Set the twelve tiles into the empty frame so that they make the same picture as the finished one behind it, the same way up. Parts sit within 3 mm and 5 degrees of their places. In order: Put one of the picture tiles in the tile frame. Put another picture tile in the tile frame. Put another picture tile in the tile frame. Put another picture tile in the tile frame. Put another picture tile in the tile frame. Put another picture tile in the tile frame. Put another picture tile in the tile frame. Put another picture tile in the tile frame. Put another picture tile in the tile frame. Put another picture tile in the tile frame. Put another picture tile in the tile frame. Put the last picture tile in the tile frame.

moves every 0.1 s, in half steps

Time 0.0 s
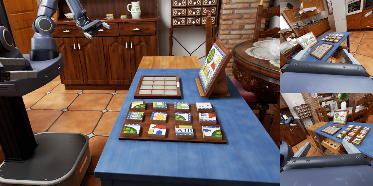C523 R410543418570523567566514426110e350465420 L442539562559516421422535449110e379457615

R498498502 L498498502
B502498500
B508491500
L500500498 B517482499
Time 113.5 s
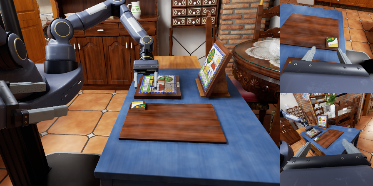C523 R452543358571523566565514425110e392465361 L501586464495563423400500506074e469504564

L462514424502496500500
L470518441500496500500
L480514462500496498500
L486512480
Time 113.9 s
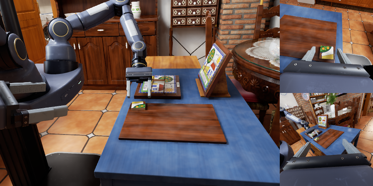C523 R452543358571523566565514425110e392465361 L494589451498564423400500503074e474504554

L495506491
L498504500
hold
hold
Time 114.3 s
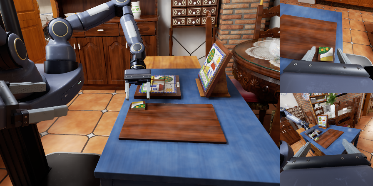C523 R452543358571523566565514425110e392465361 L494590449498564423400500503074e475505553

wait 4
L500498502
hold
hold
hold
L500510500
L500520500
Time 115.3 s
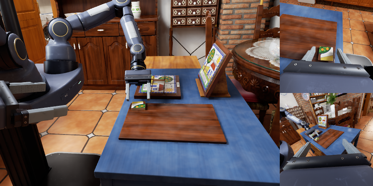C523 R452543358571523566565514425110e392465361 L494592449498564423400500503074e475506553

L500522500
L500516500
L498510500
L498506502
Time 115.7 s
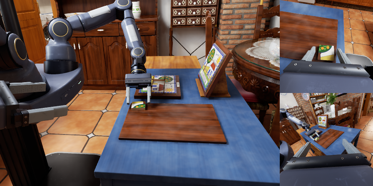C523 R452543358571523566565514425110e392465361 L494595449498564423400500503074e476509553

hold
hold
L500498500500500500472
hold
L498498502
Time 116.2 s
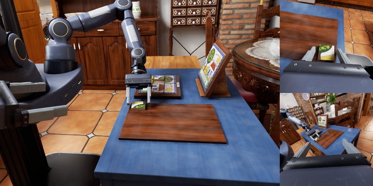C523 R452543358571523566565514425110e392465361 L494596449498564423400500503074e477510553

hold
hold
hold
L500496500500498500500
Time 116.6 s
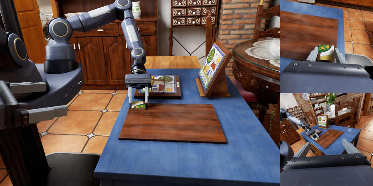C523 R452543358571523566565514425110e392465361 L494596449498564423400500503055e476509553

L500480500500490500500
L500462504500482500500
L505456515500472500500
L511460527500466500500
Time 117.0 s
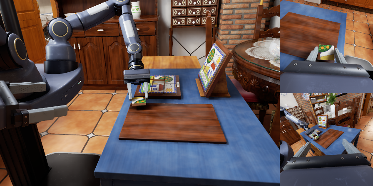C523 R452543358571523566565514425110e392465361 L494591450505564424400500493055e474502554

L518472544498462500500
L520482556498460500500
L523490565500462500500
L527492569500462500500e471482529
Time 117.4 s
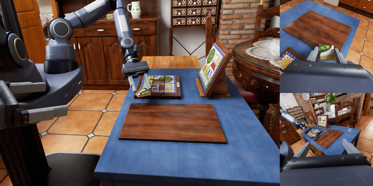C523 R452543358571523566565514425110e392465361 L499585460527564428406500465055e467497561

L529496569500462500500e473486527
L529498571500462500500
L527500573500462500500
L527498571500460498500
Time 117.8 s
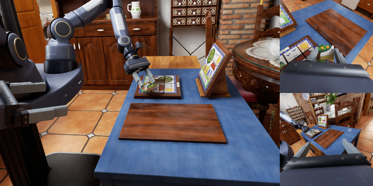C523 R452543358571523566565514425110e392465361 L506585476548564440422499438055e461494567

L527498571500460498500
L529498571500462500500
L527500571500462500500
L527500573500460500500
